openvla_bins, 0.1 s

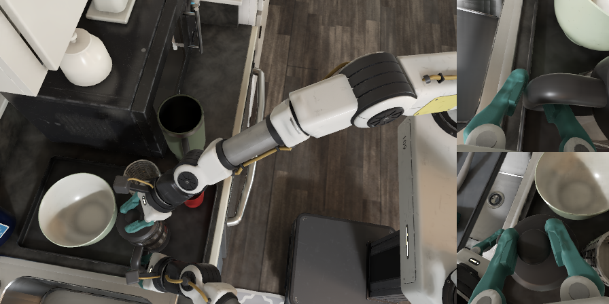R -197 132 730, -72 50 48, -35 -86 38, 25. L -208 260 811, -80 6 60, 23 -89 39, 11. Camera 925, 0 -40 -92

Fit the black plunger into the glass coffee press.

128 130 132 128 128 128 0 128 128 128 128 128 128 0
